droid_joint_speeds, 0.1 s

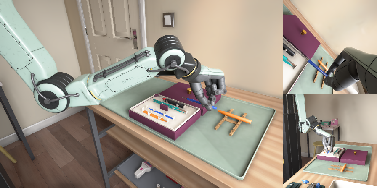R joints 35 18 96 23 -69 -50, 647 -292 115, 22 -25 -94, 96 20 18, 0, tips 19 44 148, 22 66 150, 8 54 78, -13 51 69. Torso joints 675. Camera 206 -623 422, 42 79 -45, 86 -50 -7

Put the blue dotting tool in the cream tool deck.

[-0.25, -0.48, 0.77, -0.39, -0.31, 0.34, 1.00, 0.000, 0.000, 0.000, 0.000, 0.000, 0.000, 0.000, 0.000, 0.000, 0.000, 0.000, 0.000, 0.000]
